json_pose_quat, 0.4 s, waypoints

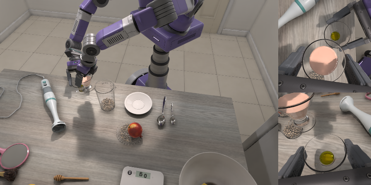R 633 31 64, 32 83 -46, 93 -37 0, 86. L 623 105 153, 24 -27 -93, -84 -54 -6, 85. Camera 788 764 799, -40 -51 -77, -80 59 2
{"right": {"position": [0.633, 0.031, 0.064], "rotation": [0.294, -0.705, -0.480, -0.430], "gripper": 0.086}, "left": {"position": [0.623, 0.105, 0.153], "rotation": [0.063, 0.860, -0.476, 0.172], "gripper": 0.085}}

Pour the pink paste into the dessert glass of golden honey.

{"right": {"position": [0.632, 0.031, 0.064], "rotation": [0.295, -0.706, -0.480, -0.430], "gripper": 0.078}, "left": {"position": [0.620, 0.090, 0.118], "rotation": [0.007, 0.866, -0.487, 0.116], "gripper": 0.075}}
